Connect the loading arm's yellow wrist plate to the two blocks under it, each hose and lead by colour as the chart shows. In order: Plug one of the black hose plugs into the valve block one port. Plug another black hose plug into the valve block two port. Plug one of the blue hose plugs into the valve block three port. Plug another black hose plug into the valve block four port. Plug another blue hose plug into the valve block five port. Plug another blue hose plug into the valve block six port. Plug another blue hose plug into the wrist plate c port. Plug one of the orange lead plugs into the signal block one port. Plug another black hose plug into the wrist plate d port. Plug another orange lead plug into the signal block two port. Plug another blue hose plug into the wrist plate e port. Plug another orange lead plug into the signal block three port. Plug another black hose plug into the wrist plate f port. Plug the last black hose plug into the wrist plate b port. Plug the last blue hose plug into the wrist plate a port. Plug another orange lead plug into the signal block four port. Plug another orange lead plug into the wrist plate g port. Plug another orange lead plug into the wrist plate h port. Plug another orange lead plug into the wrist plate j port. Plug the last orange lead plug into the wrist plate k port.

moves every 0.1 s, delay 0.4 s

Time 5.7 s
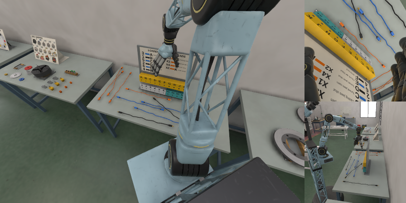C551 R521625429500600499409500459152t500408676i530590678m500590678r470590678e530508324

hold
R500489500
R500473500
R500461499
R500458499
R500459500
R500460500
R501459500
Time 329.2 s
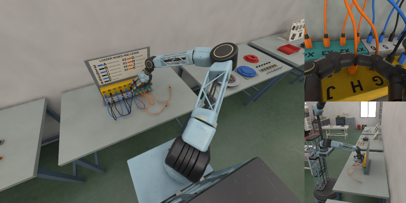C551 R471689448464593502416469455000t500488659i530595676m500510661r470595676e585581387

R500498502t500499496i500524486m500498496r500521487
R500498501t500493498i500522486m500508499r500522486
R500498501t500492499i500516489m500509499r500516489
R501498500t500493500i500510491m500509501r500511492
R503495497t500497500m500504501r500508494
R505488494m500501501e507495494
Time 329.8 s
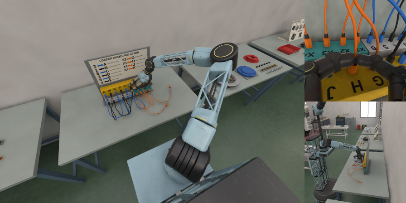C551 R472689448464593502416469455001t500486658i530611668m500510660r470609669e586581387

R513483490t500501500i500505496
R529482485501502499500i500505496m500499500
R545485486501504498500
R555491496501506497500e529484470
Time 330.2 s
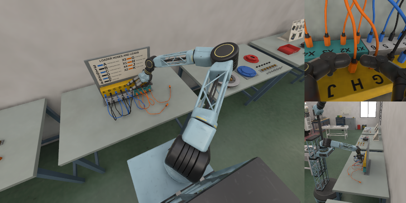C551 R472688447464593503416469455016t500479658i530621660m500518660r470623658e586580386

R559497509500507496500e526491475
R560501518500508495500e519493480
R559502522501509494500e514493484
R558503524501510493500e510495487
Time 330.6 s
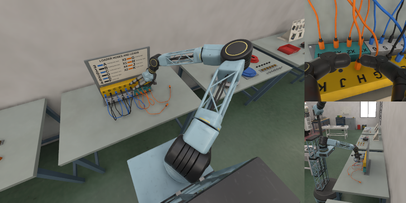C551 R483681442466594505415471457015t500480658i530624658m500518660r470625657e595573377

R557505528501510493500e507497491
R554510531501510494500e503500497
R550517533500510494500e499505505
R543525536500510494500e495513514
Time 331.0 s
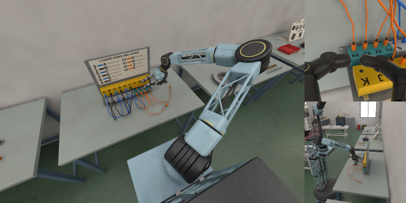C551 R511681450474596511408478468014t500480658i530625657m500518660r470625657e605569367

R535532538501509494500e490519521
R526537539501508494500e487524525
R518538536501507495500e485527527
R512534530501505496500e486524523
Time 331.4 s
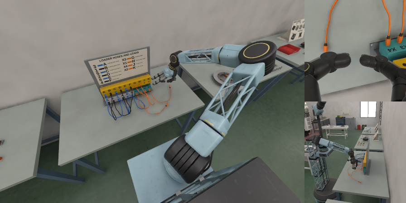C551 R531685461482597514403485480014t500480658i530625657m500518660r470625657e606571367

R507525521e489518517
R502512510501501498500e494510509
Re497502503
hold
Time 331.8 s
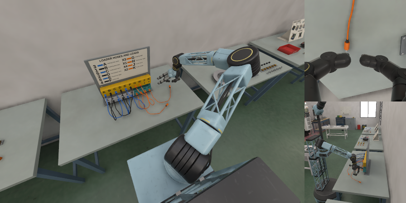C551 R544699476490598515401492492014t500480658i530625657m500518660r470625657e602581376

hold
R500521502500502500500
R500541504500503500500
R499548503e497527512
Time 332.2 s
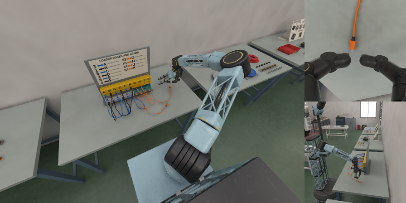C551 R546706482493599515400494494014t500480658i530625657m500518660r470625657e600586380

R499538501501501500500e498522509
R500527499e499517506
R500519500t500501500m500498500
R499511500t500505500m500495500
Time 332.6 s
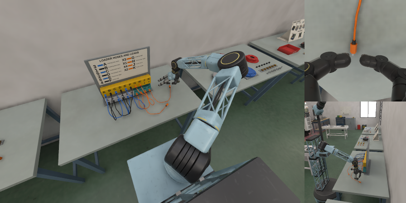C551 R546714483494599515400494497014t500480658i530625657m500518660r470625657e598590383

R500505500m500495500
Rm500495500
Rt500504500m500495500
Rt500501498i500499501m500495497r500499501
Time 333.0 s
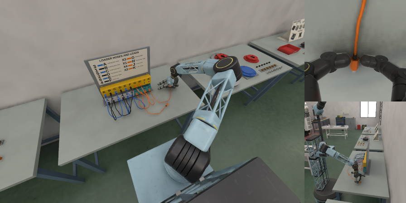C551 R546727483494599516400494498014t500480658i530625657m500518660r470625657e598598386

Rt500502498i500498502m500495496r500497502
R499500500t500504498i500496503m500492496r500496503
R499498500t500505498i500496503r500496503
R499494499i500497503r500494505
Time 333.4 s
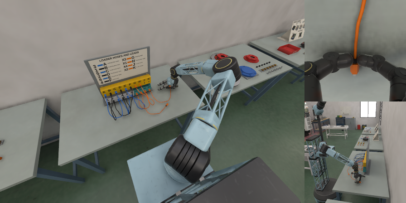C551 R546728483494599516400494498005t500484658i530625657m500513661r470625657e598599386

R499485498t500506497i500494505m500492496
R498474494500499501500t500506497i500494505m500491496r500494504
R494461485501497503500t500504498i500497502m500494498e514475482
R490452474502495505500r500499501e521468473
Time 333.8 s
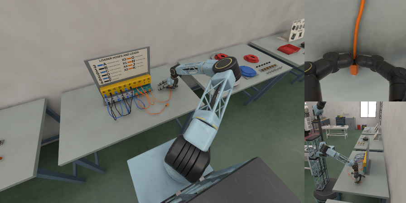C551 R546728483494599516400494498003t500484658i530620661m500510659r470621660e598598386

R486448465504493507500i500500499m500496498e525463465
R482449460506492508500i500501499m500495497r500502499e528464459
R480451457506492509500e530470456
R478453456506491511500t500504498m500494497
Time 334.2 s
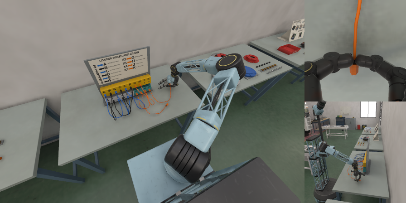C551 R544718480492598517400493496002t500485658i530615665m500510660r470614665e600591382

R470457458505491511500t500505498i500499501m500493496
R462463460502490511500r500499501
R451474465497489509500t500506497i500498502m500491495r500498501e512509492
R445485471491488507500
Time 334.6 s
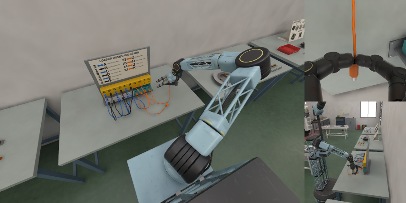C551 R537697464480595524403484484001t500486658i530616663m500510660r470616664e610576366

R439496479485486504500t500506496i500498502m500490494r500498501
R437505486482485502500
R442515495482487500500t500507496i500499500m500488493r500499501e463537556
R450524503483489498500i500501499r500498502e457539556
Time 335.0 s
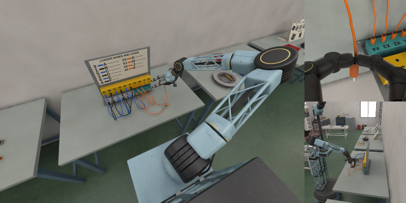C551 R522681448465591523409472471000t500486658i530616664m500510660r470615665e617571355

R461525511488492497500t500508495i500501499m500487492e459533546
R471520518494496498500i500497502r500497502e466524533
R484511515t500509495m500485491e480514518
R494504507
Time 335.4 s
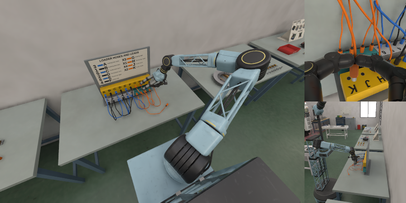C551 R497682441460592496416462461000t500486658i530614666m500510660r470614666e607582372

Rt500510494i500497502m500484490r500499501
hold
Ri500497502m500483489r500498501
hold
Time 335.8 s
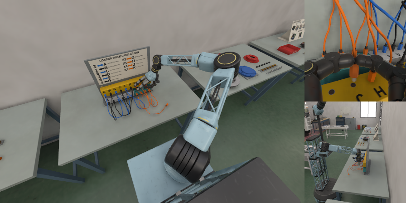C551 R484691447464591482418459460000t500486658i530611667m500510660r470610668e593593387

Rt500511493i500498501m500481488
R500501503498499504500t500512493i500498501m500481487r500498501
R500502505496498507500
R500503506496497507500t500513492i500498501m500480486r500497502
R498501506498498505500
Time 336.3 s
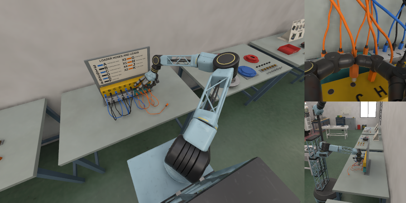C551 R484691447463591482418459460000t500486658i530609669m500510660r470608669e593593387

R496500505i500498501m500478485r500498501
R497500505499500501500
R497500505t500514491i500498501m500477484r500498501
R497500505501500500500
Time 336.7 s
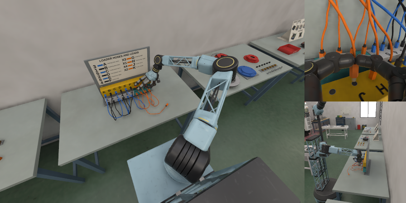C551 R484692449457587477423451459000t500487658i530606670m500510660r470606671e595601388

R498496503506502499500t500515490i500497502m500476482r500498501
R499493501512505498500
R498490500515506498500t500517489i500497502m500474481r500497501
R498489500517506498500e506464484
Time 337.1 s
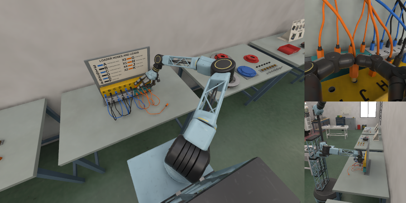C551 R483692450456586476424450460000t500487658i530605671m500509660r470604671e594602389

R498491501517506498500t500518488i500498501m500472480r500498501e503463484
R499494501516505498500t500520487i500498501m500472479r500498501e498464486
R498497503507501496500t500520486i500498501m500471478
R498498504496497495500
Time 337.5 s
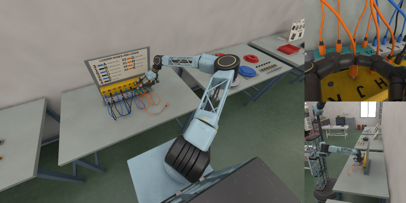C551 R482690451457590490420457457000t500486658i530602673m500510661r470602673e596594386

R498498507494497496500t500521485i500497501m500470477r500498501
R497498509t500522484m500469476r500498502
R494498510500500500500
R493498512i500498501m500468475r500497501
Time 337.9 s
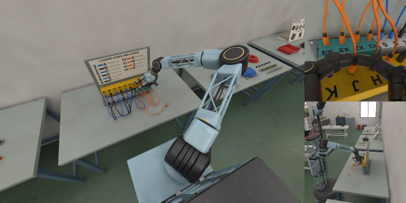C551 R482689451462592507416469455000t500486659i530600674m500509661r470599674e593582383

R494497511
hold
R497497507
R499498504
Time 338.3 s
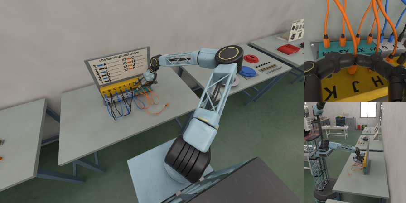C551 R481689453464593501416469455000t500487659i530597675m500509661r470598675e591584386

R499498504
hold
hold
R500498503t500521485i500502499m500470477r500502500
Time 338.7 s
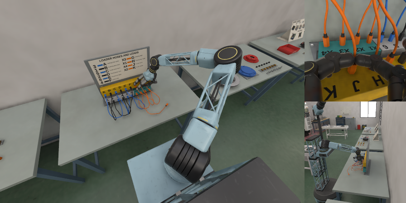C551 R481689453464593501416469455000t500487659i530595676m500509661r470595676e591584386

R500498502t500511491i500512494m500483487r500513494
Rt500499497i500517491m500500496r500518490
R500498501t500493499i500521487m500508499r500521487
R500497500t500493499i500516489m500510500r500517488
R501496498t500494499i500513490m500509501r500512490
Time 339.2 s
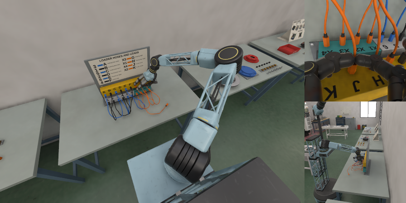C551 R482689452464593502416469455000t500487659i530596676m500509661r470597675e592583385

R504491495t500497500i500508493m500504501
R510484492500501500500t500499500r500505496e510490489
R524481485500506498500t500501500m500499500r500503497e516478479
R537483479499513496500i500503497
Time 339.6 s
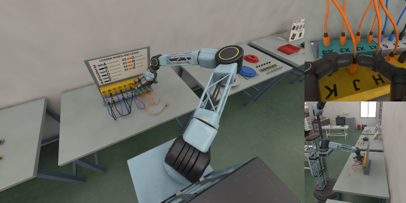C551 R482688452464593502416469455009t500482658i530617664m500515659r470619662e592583384

R544489477497520495500i500504496r500505496
R546496478495524494500r500505496
R545500482495526493500e499461471
R544503484494527493500r500503497
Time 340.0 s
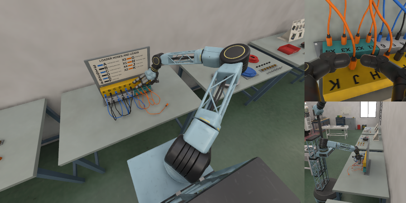C551 R489682448466594504413471460016t500479658i530621660m500518660r470620661e597573375

R542506485493528494500i500505496
R540511486493528495500
R538519488492527495500i500503497e492487493
R535527488492527496500e494497501
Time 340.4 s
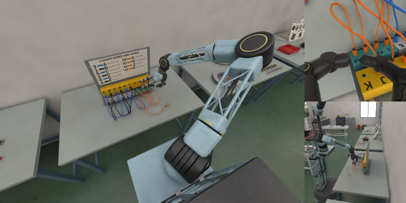C551 R506681440475596509403476490015t500480658i530622660m500518660r470623658e599560365

R530535491492527497500e495504509
R526540492492525497500e495510515
R520539494493519498500
R514533495496513499500
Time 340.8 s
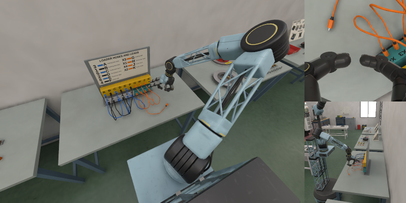C551 R523685434486599507406484531015t500480658i530625656m500518660r470625657e596550359

R507519496498507499500
R502507498
hold
hold
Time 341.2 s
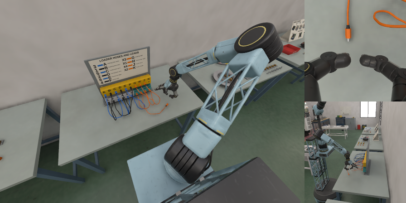C551 R534701430490600500423493564015t500480658i530625656m500518660r470625657e594554364

R500519500501498500500t500498500m500501500
R499538499501497501500e501524519
R498545500i500499501e501528521
R500538500m500501500e497523518
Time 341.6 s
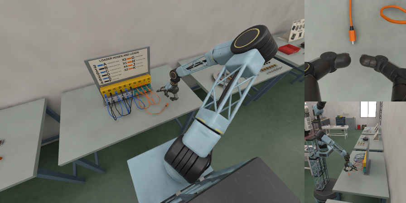C551 R536706429491600499427494568015t500480658i530625656m500518660r470625657e594556366

R500527499e495516514
R499518499t500502500m500498500e497510509
R500510500t500505500m500495500e498506505
R500505500t500505500
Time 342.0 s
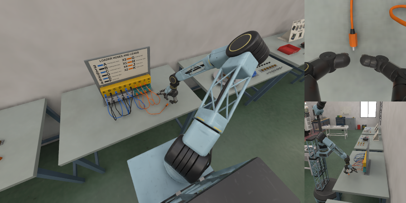C551 R536719429490599499426493566017t500479658i530625656m500519660r470625657e594564372

Rt500505500m500495500
Rt500504500m500495500
R500500500t500498500m500495500
Rt500501498i500499501m500495497r500499501
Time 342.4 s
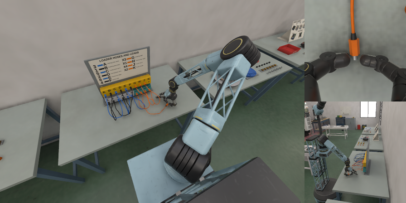C551 R536728429490599499426493566012t500481658i530624657m500516660r470625657e593570376

Rt500508494i500494505m500486490r500494505
Rt500515491i500493506m500478484r500493506
Rt500515491i500492506r500492506
R504496501500502500500t500512494i500492506m500483490r500492506
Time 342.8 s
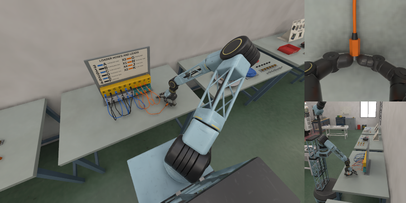C551 R536728429490600499426493566006t500484658i530624657m500513661r470625657e593569376

R513491503500507500500t500508496i500492506m500487493r500492506
R522490505500513500500i500492505r500492505
R528495507500519500500i500492505m500487493r500492505
R527502508500520500500t500510495i500492505m500484491r500492505e507498494
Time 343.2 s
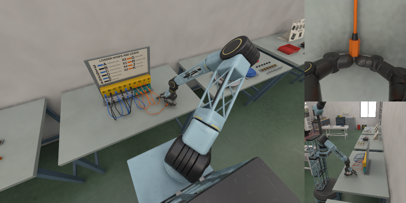C551 R536728429490600499426493566002t500485656i530618663m500510658r470618662e593570376

R523507506500515500500t500512493i500492505m500481488r500492505
R516508504500509500500t500506497i500498501m500490495r500498501
R507504502t500500499i500504497m500500499r500504497
Rt500499500m500501500r500504498
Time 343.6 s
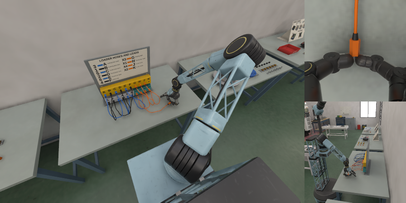C551 R544725431490600501438493578002t500485657i530608669m500510659r470608669e594566373

R501500500r500503498
Rt500498500m500501500
R500500500m500502500
Rt500495500m500505500
